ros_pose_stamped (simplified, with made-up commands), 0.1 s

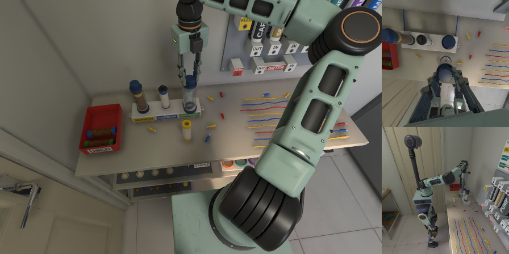R 488 64 305, -1 1 -100, 35 -94 -1, 38. Base. Head -8 57. Camera -11 126 744, 54 -7 -84, -13 -99 0
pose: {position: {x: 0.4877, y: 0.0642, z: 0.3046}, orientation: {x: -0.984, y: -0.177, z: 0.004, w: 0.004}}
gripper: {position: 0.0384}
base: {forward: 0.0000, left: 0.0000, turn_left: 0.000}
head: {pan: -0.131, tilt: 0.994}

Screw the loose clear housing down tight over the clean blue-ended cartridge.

pose: {position: {x: 0.5010, y: 0.0911, z: 0.3445}, orientation: {x: -0.977, y: -0.213, z: 0.000, w: 0.003}}
gripper: {position: 0.0293}
base: {forward: 0.0001, left: 0.0001, turn_left: 0.000}
